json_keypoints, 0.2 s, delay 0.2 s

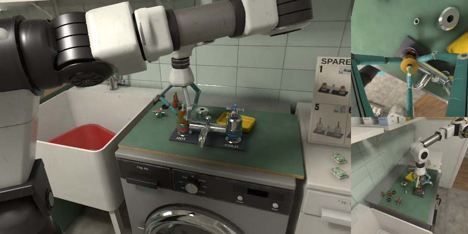R 313 -473 928, 0 0 -100, -53 -85 0, 38, tips 0 -25 166, 22 13 167, -22 13 167. Base. Camera -461 -253 1383, 85 -21 -48, -27 -96 -6
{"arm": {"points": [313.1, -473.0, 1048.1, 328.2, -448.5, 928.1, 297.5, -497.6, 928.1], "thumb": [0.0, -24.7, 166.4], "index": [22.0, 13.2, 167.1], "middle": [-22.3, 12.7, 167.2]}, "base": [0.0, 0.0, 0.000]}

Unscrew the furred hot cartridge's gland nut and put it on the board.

{"arm": {"points": [313.9, -473.2, 1050.8, 302.9, -454.7, 930.8, 324.7, -492.1, 930.8], "thumb": [0.0, -13.1, 161.3], "index": [8.5, 4.2, 159.9], "middle": [-7.8, 4.8, 159.9]}}
